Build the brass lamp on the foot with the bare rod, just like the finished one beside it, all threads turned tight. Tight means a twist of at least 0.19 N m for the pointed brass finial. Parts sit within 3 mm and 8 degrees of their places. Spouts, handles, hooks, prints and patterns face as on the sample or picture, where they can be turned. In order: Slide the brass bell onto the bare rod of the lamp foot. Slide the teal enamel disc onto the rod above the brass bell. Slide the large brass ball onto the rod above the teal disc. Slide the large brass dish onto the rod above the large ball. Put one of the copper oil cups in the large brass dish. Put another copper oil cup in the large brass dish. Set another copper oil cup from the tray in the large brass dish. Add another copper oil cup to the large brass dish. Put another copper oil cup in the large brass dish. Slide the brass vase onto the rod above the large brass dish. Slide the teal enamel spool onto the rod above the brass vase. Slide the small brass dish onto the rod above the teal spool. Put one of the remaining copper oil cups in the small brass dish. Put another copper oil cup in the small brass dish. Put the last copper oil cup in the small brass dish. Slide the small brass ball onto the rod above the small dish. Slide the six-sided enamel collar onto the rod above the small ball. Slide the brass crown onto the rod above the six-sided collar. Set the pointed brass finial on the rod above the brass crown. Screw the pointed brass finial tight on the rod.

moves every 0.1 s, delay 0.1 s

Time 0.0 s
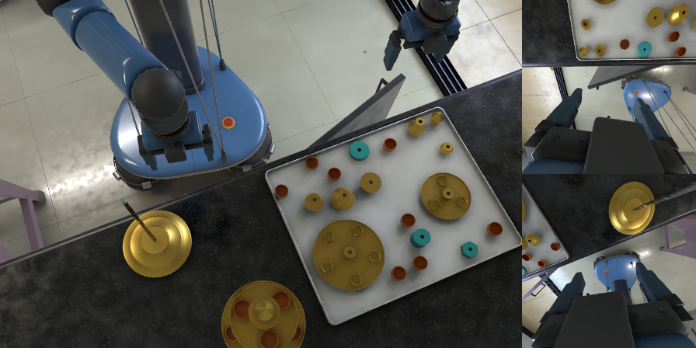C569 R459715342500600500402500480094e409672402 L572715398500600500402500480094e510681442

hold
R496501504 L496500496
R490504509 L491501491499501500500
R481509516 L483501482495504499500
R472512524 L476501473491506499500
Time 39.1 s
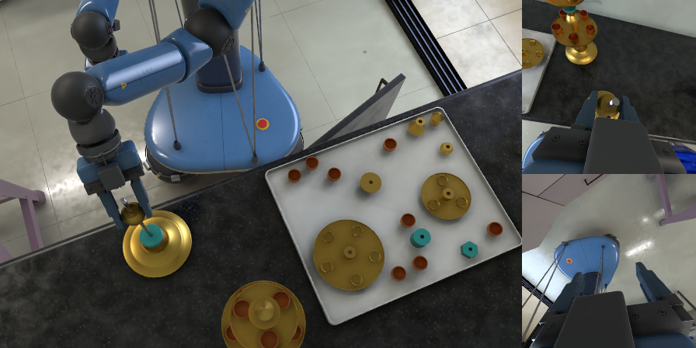C569 R409768409500600500400500491094e403727487 L442712310526577441408500460041e470701403

L500550501
L500544501
L500536501
L500524501
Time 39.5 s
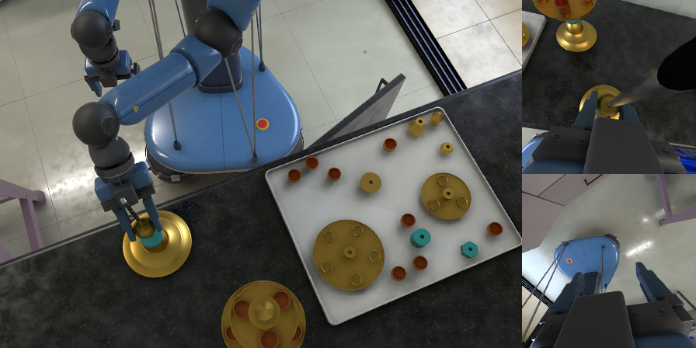C569 R409768409500600500400500491094e403727487 L442734310526577441408500460041e474707407

L500515501
L500507500
L500502500
hold
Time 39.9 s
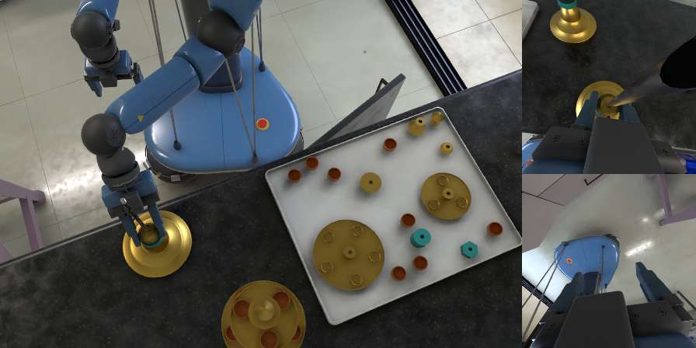C569 R409768409500600500400500491094e403727487 L442742310526576441408500460041e475709408

hold
L500500501500500500513
hold
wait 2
L500500500
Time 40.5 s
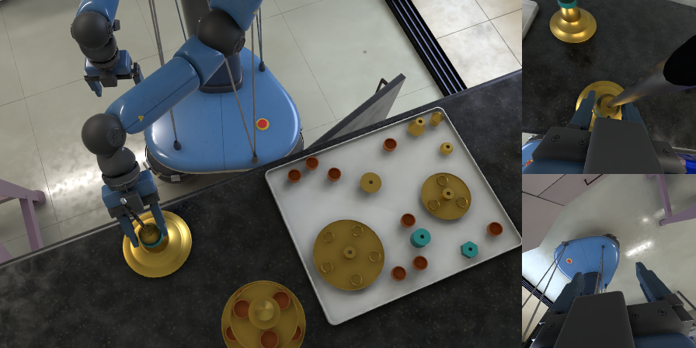C569 R409768409500600500400500491094e403727487 L442743310525577441408500460054e475709408

hold
L499496502
L497490507
L496484517
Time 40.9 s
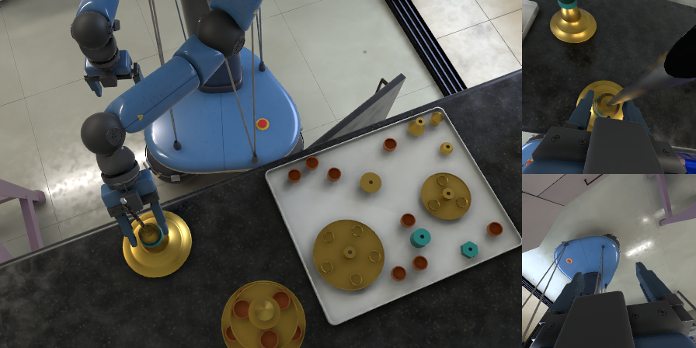C569 R409768409500600500400500491094e403727487 L442741311525577441408500460054e475709408

L496480527
L504483532
L517491532
L532500525
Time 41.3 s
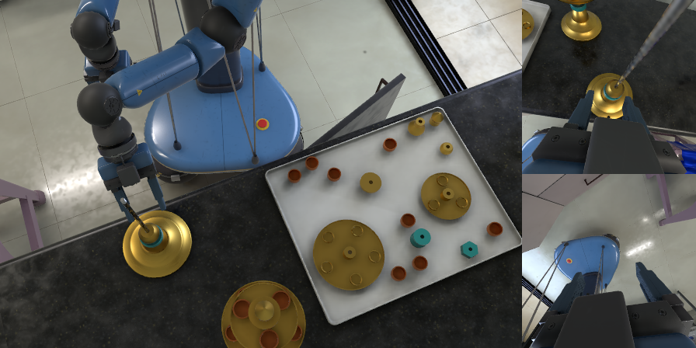C569 R409768409500600500400500491094e403727487 L442734323525576441408500461054e475714414

L545505514
L552505502
L554504495
L553503490
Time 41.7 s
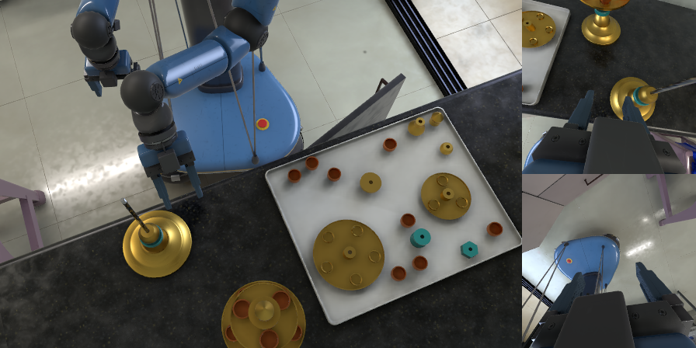C569 R409768409500600500400500491094e403727487 L461736328525577441408500461054e486723422

L552501487
L551501485
L550501483
L551502483
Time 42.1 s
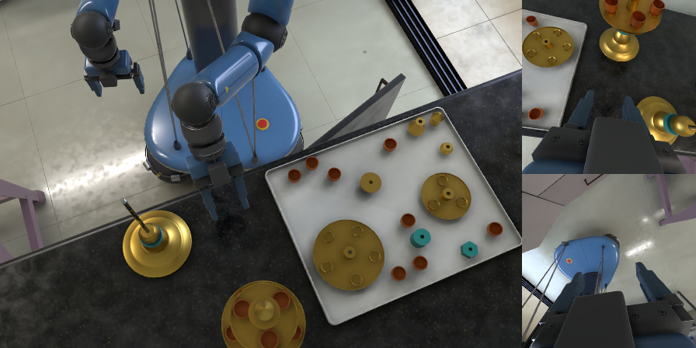C569 R409768409500600500400500491094e403727487 L484737322525577441408500461054e497726423

L550503483
L550504483
L550505483
L549507484
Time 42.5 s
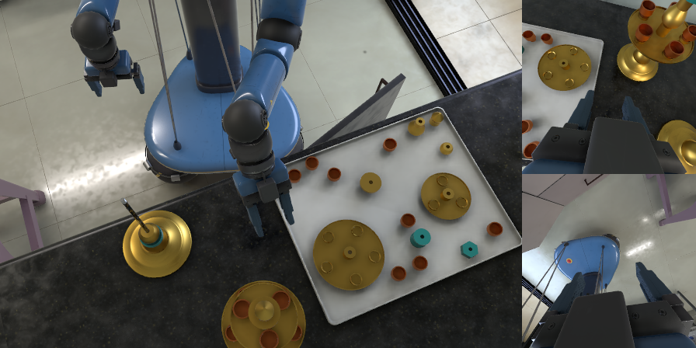C569 R409768409500600500400500491094e403727487 L507738315525577441408500460054e505726421

L549509485
L549512486
L548515487
L543517489
